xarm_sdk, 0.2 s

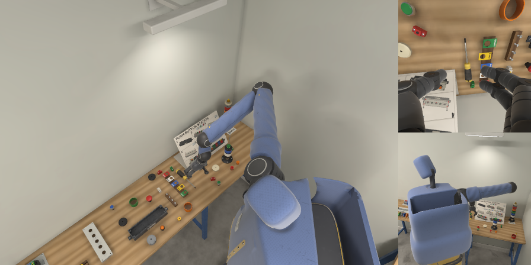R 443 -536 970, 28 -12 -95, 68 73 11, 65, tips 0 -47 175, 15 40 170, -15 41 172. Base. Camera 220 346 2386, 14 -65 -75, -98 -19 -1
arm.set_servo_cartesian([443.4, -535.7, 970.4, 173.5, 16.7, 135.2])
arm.set_gripper_position(364)
arm.move_thumb(0.0, -47.2, 175.3)
arm.move_index(15.2, 40.1, 170.4)
arm.move_middle(-15.2, 40.9, 171.8)
base.move(0.0, 0.0, 0.0)

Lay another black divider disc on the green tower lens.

arm.set_servo_cartesian([482.8, -499.1, 963.6, 173.9, 15.6, 135.3])
arm.set_gripper_position(309)
arm.move_thumb(0.0, -38.2, 173.3)
arm.move_index(15.2, 36.1, 169.4)
arm.move_middle(-15.2, 35.9, 169.8)
base.move(0.0, -0.1, 0.0)
